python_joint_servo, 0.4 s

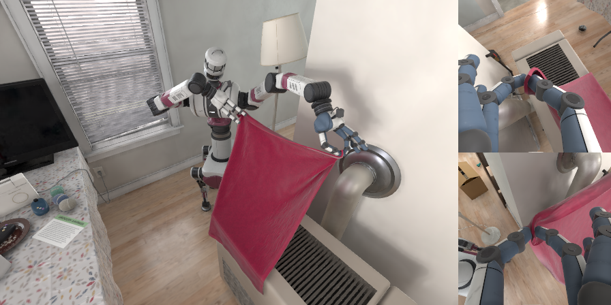R joints 121 4 115 77 119 70 -118, 510 209 1188, -18 76 -62, 96 27 5, 0, tips 0 -12 144, 23 78 145, 0 6 148, -23 78 145. L joints 152 23 -11 35 -10 -48 78, 810 598 1188, 65 34 -68, 29 -94 -18, 0, tips 0 -1 142, 23 -78 145, 0 -16 146, -23 -78 145. Torso joints 116. Camera 1455 346 1615, -80 -16 -57, -18 98 -3
right.servo_j([2.108, 0.063, 2.010, 1.340, 2.069, 1.225, -2.061])
right.gripper.move(0.000)
right.move_thumb(0.000, -0.012, 0.144)
right.move_index(0.023, 0.078, 0.145)
right.move_middle(0.000, 0.006, 0.148)
right.move_ring(-0.023, 0.078, 0.145)
left.servo_j([2.656, 0.406, -0.194, 0.614, -0.166, -0.831, 1.368])
left.gripper.move(0.000)
left.move_thumb(0.000, -0.001, 0.142)
left.move_index(0.023, -0.078, 0.145)
left.move_middle(0.000, -0.016, 0.146)
left.move_ring(-0.023, -0.078, 0.145)
torso.move(0.116)

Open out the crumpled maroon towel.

right.servo_j([2.109, 0.059, 2.009, 1.342, 2.068, 1.221, -2.057])
right.move_thumb(0.000, 0.002, 0.138)
right.move_index(0.023, 0.078, 0.146)
right.move_middle(0.000, -0.019, 0.134)
right.move_ring(-0.023, 0.078, 0.146)
left.servo_j([2.656, 0.404, -0.203, 0.610, -0.170, -0.839, 1.373])
left.move_thumb(0.000, -0.022, 0.126)
left.move_middle(0.000, 0.024, 0.120)
left.move_ring(-0.023, -0.077, 0.146)
